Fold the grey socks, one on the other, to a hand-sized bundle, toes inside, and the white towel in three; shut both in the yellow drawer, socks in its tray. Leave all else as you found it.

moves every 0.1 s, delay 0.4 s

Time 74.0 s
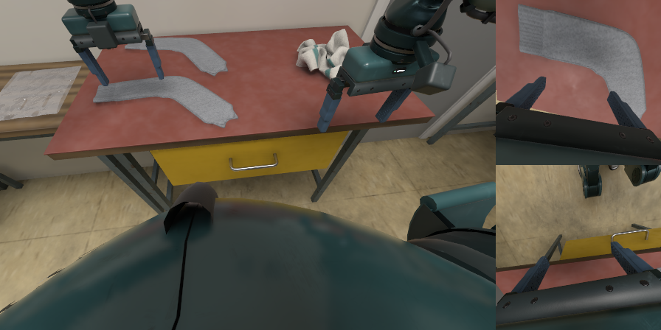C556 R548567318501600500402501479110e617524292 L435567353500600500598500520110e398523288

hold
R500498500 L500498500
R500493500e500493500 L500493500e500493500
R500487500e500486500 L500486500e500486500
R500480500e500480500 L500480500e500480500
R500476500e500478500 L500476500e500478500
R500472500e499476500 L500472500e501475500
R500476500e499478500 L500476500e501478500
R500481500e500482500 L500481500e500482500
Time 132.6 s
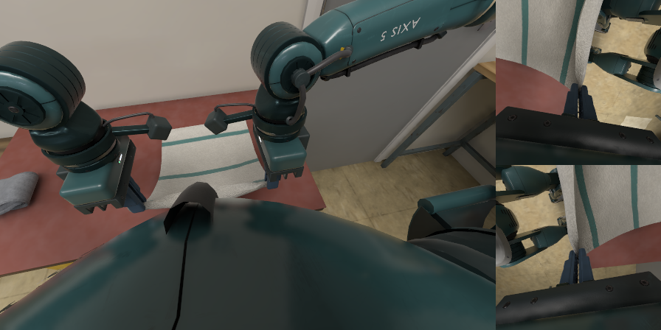C556 R511585293503599486480514597004e580514319 L453584280503599486521486403004e378528268

hold
hold
R495504520498500499500 L495505520497500499500
R491510540495500499500e498509503 L491510539495499499500
R490517550493500499500 L489517548494499499500
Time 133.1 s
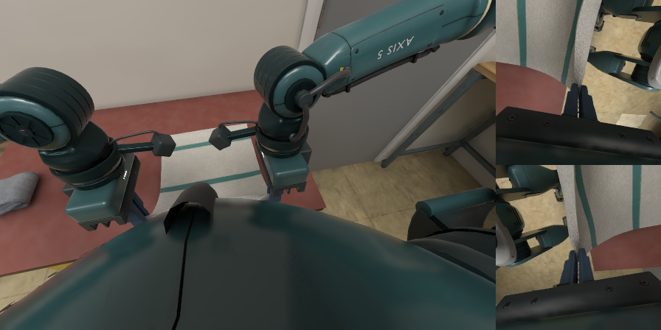C556 R512588289503598483480517596004e580516319 L453587277503598483520483404004e378530268

R491520548494499499500 L490520546494500499500e510510514
R491524543495499499500 L490524543494500499500e511509515
R492528541495500499500 L490528541495500499500
R493530537495500499500 L492531537495500499500
R493529533495500499500 L493530532495500499500
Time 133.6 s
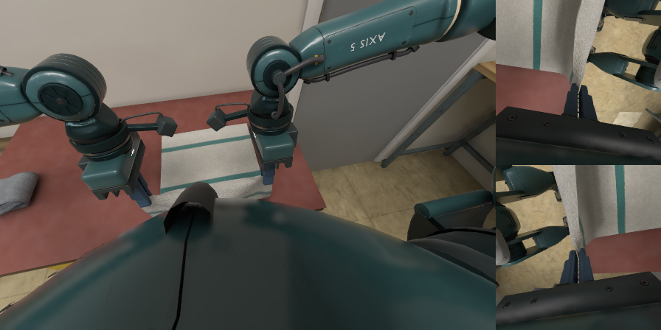C556 R509591302505597477480524595004e579519320 L451590290505597477521477405004e380533271

R494529528495500498500 L494529527495500498500
R495528524494500498500 L495528523494500498500
R495528522494500499500 L495528521494500499500
R496526520495500499531 L496527520495500499531
R498517512 L497517512
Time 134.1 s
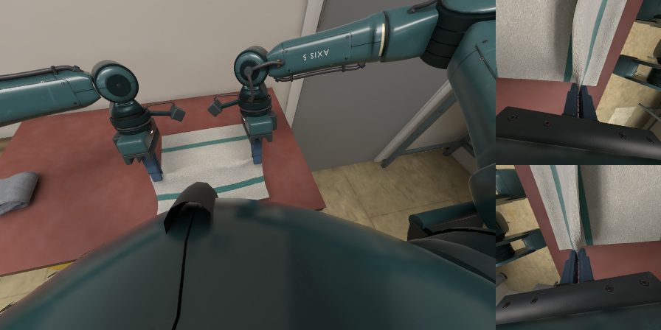C556 R505605323507594467480534592004e571530325 L446604310507594467520466408004e387540279

R499506504 L499506504
L500500500
hold
hold
R500500503501500501500 L499499503
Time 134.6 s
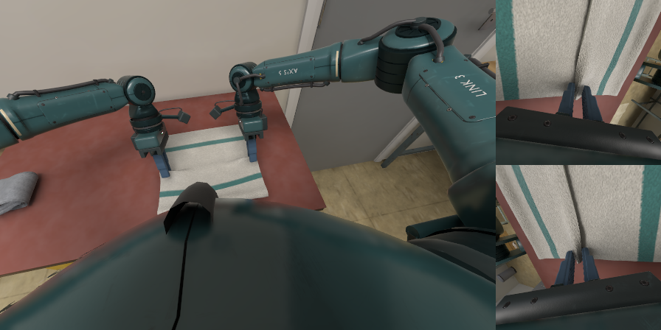C556 R503619333510590458481543588019e561541326 L444617320509590458519457412019e395548285

R498486510506500502500 L498484510506500502500
R496470519512500502511 L496469519512500503510e494475499
R494461530515500503500 L493461530515500503500e496472500
R493464539515500503500 L490465539514500503500
R491475547515500503500 L488475547514500503500
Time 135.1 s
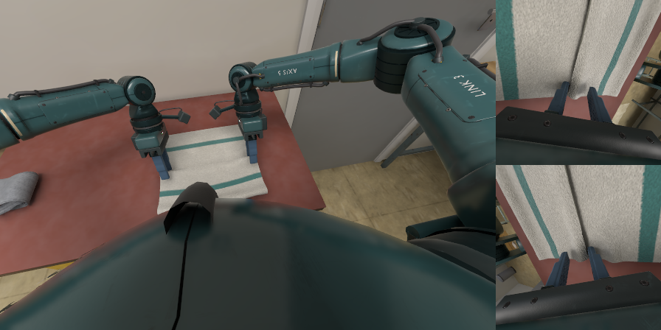C556 R503618333509591459481542589035e561540327 L444617321509591459519458411035e395548285

R490486551514500503500e487490500 L488486551515500503500
R490500553514500503500e482499501 L486500553515500503500
R491509552514500503500e481504501 L487510551514500503500
R494510533510500502500e489508501 L491511533509500503500
R498504513e496504501
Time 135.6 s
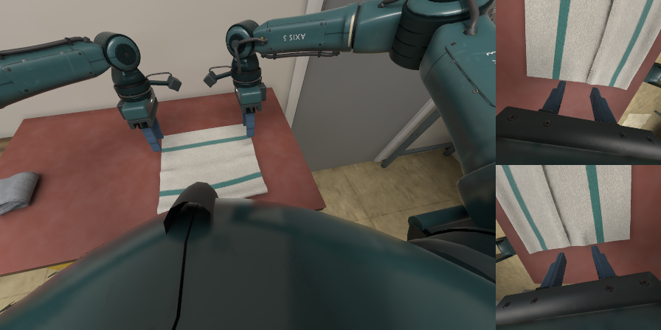C556 R499602350504598482479519596046e562530326 L440601337504598481521481404045e394537286

R500501501
hold
hold
hold
hold
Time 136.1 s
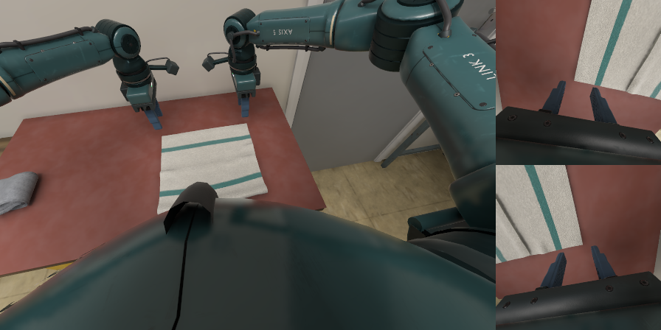C556 R496604369501600500479500598046e555531326 L435603356500600499521499402045e401538290

L501501500
hold
hold
hold
R500521499 L501521500
R500541498500501500500 L502540501500501499500
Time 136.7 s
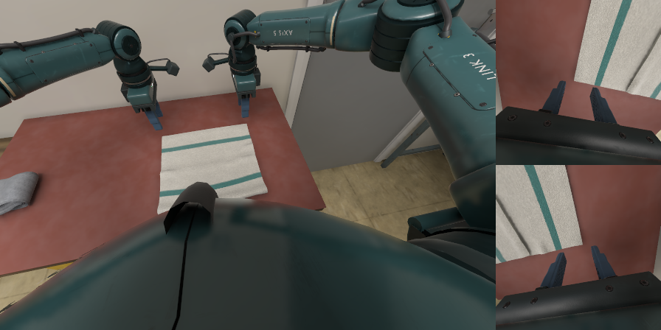C556 R496604369500600500479500598046e555531327 L435603356500600500521500402045e400538290

R500545498 L501544500
R500532500 L500531501501500500500
R500518500 L500517500
R500509500500500501460 L501509500500500500460
R501504497498500500460 L501503497499500500460
R501503494497500499460 L501502494497500499460e500497501
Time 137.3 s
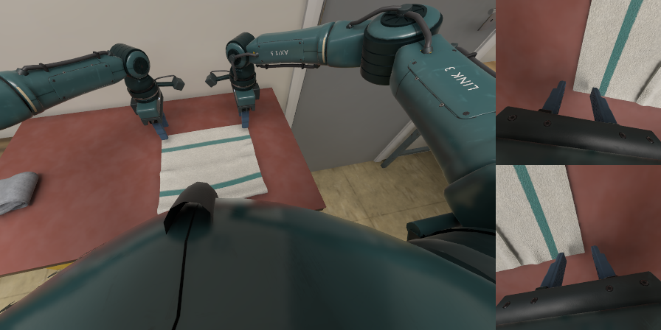C556 R496617369500600500480500598046e553538326 L436616356501600499520499402045e402545291

R501503493496500499464 L501502493495500499467
R501502493494500499500 L501501493494500499500
R502502493493500499500 L502501492493500499500
R502503493493500498500 L501502492492500498500
R502503494495500499500 L501501495
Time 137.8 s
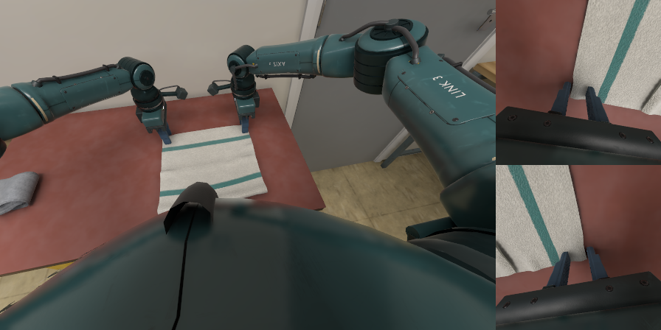C556 R496621368501600497480503598027e552541327 L436620355501600498521498402024e403547291

R501502496
L500501499499500500500
hold
hold
R502484490503500500500 L502483491504500501500
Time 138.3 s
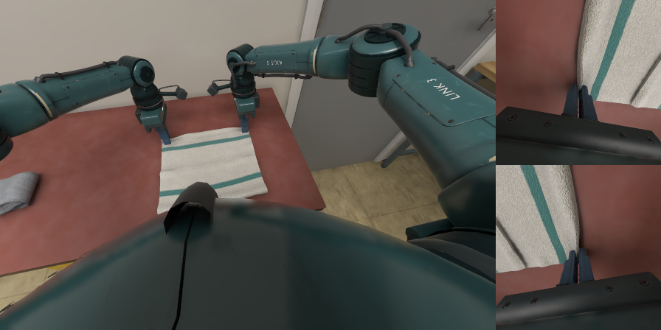C556 R497621364502599487480513597005e551542327 L437620352503599487520487403005e405547292

R504466480507500501500 L505465481508500502500
R506458470509500502500e537460498 L506457471510500502500
R508464463509500502500e534464495 L508464464509500502500
R509473458509500501500 L509473459509500502500
R509480455509500501500 L510480455509500502500
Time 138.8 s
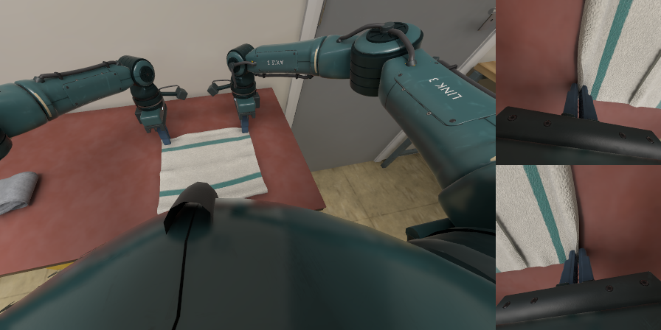C556 R497619362502599488480512597005e553540326 L437618350503599488520488403005e403546291

R510489451509500502500 L511488452509500502500e477490476
R510497450509500502500 L511497451509500502500e483494480
R510507451509500501500 L511507452509500502500
R509515454509500501500 L510515454509500502500
R508522462509500501500 L508522461510500502500
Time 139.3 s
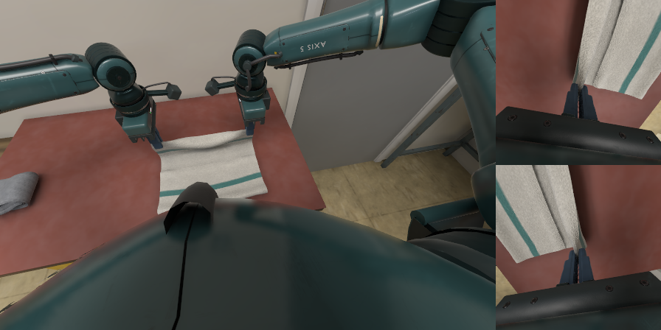C556 R501603344499600506480494598004e571524324 L441602331499600506520506402004e386536279

R507527469509500501500 L507527469510500502500
R505529478509501502500 L505528479509500502500
R503527485509500502531 L504526486509500502531
R501517493506500501500 L502516492
R500506497e494504502 L501506497
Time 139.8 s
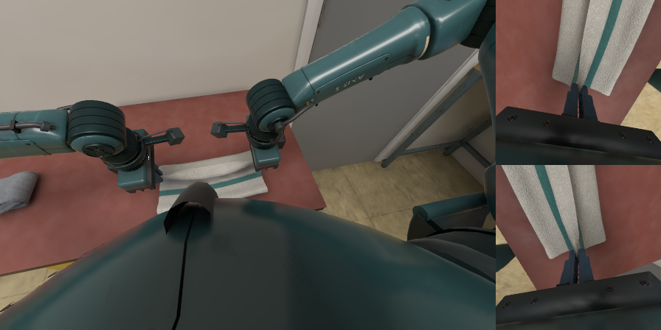C556 R506606320496597523480476595004e575521323 L446605307495597523520524405004e379537271

Re498496501
hold
hold
R500497499 L500497499
R501484495498500500500 L499483494498500500500
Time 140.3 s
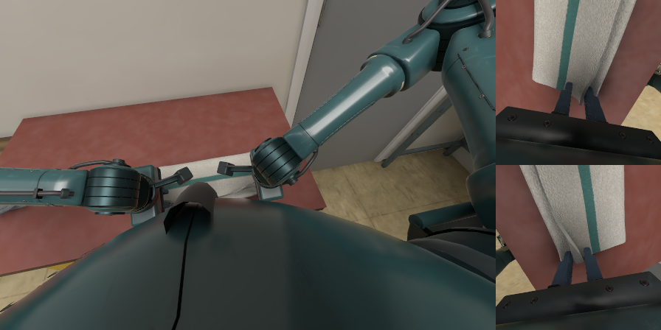C556 R507616313493594535481465592026e570530325 L448615300493594535519535408027e380545271

R501470493497500500505 L495469489496500499540
R496464504497500499500 L478471492495500499540
R490466518497500499500 L458482498494500499540
R485470532496500499500e504487495 L444492503494500499540e471485438
R483472539496500500500e503482495 L439495504495500499540
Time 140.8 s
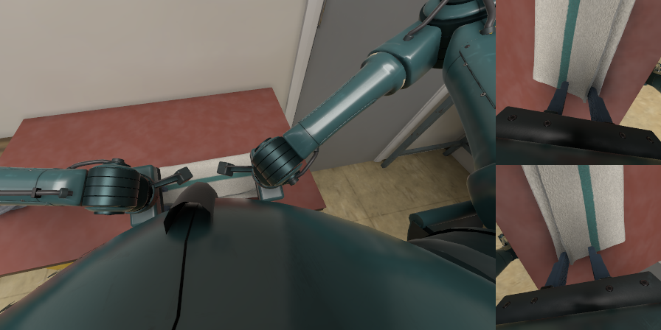C556 R507614312493594533481466592035e570528325 L448613299493594533519534408035e380543270

R483472542496500500500 L438496505495500499540
R483473540497499500500 L437496505494500499538
R489483525 L437496505494500499500
R496494510 L437497505494500499500
R500500501500500500500 L437497504494500499500
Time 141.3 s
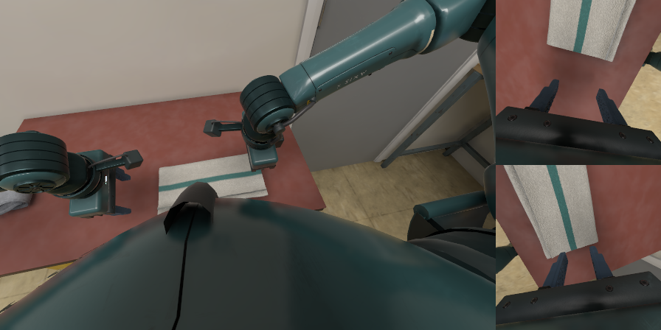C556 R502598322495596527481472594040e574517322 L427604298495597524519525405072e367535246

L437496505495500499500
L438496505495500500500
L438497505494500500500
L438497504494500499500
Re500499500 L438496505495500499500e500495513
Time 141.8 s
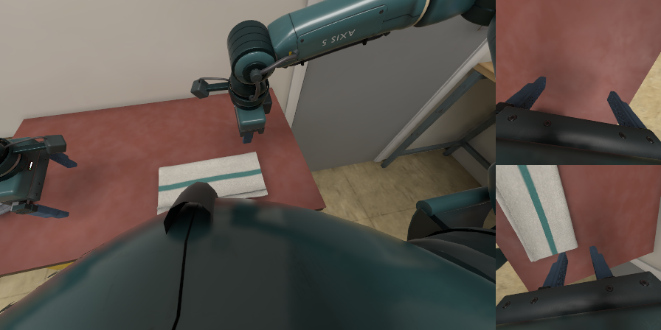C556 R497590333495597524480475595040e572514321 L394602301498599514520514403110e365536226

L438496505495500500500e501494519
L442496506495500500500e502494524
L464498503e501499517
L486499502
hold
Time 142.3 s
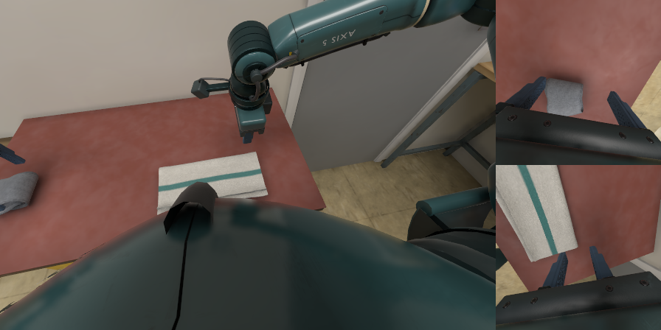C556 R498590333495597524480475595040e572514321 L362600304500600504521504402110e365535227

hold
L501520502500494501500
L502538503500489501500
L501544502499490500500
L500537502500495500500
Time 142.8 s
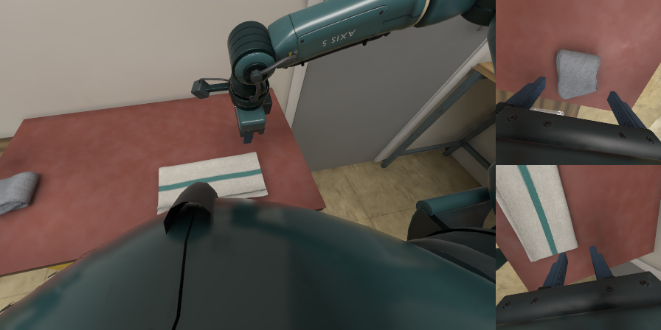C556 R498590333495597524480475595040e572514321 L345599306500600500521500402110e365534234

L500531501
L501524500
L500514500
hold
hold
